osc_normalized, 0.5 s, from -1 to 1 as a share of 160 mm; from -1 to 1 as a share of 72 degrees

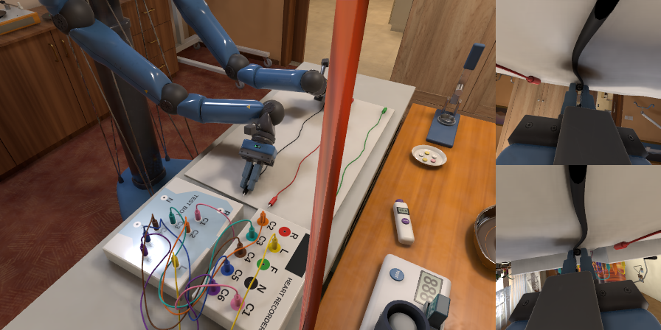R 693 -204 27, 18 -80 -57, 98 22 0, 12. L 659 394 27, 0 82 -57, -100 0 0, 12. Base. Camera 1088 -728 677, -45 60 -66, 81 59 -1

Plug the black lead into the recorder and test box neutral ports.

[-0.001, 0.043, 0.098, 0.000, 0.000, 0.000, 0.99, 0.000, -0.039, 0.100, 0.000, 0.000, 0.000, 1.00, 0.000, 0.000, 0.000]
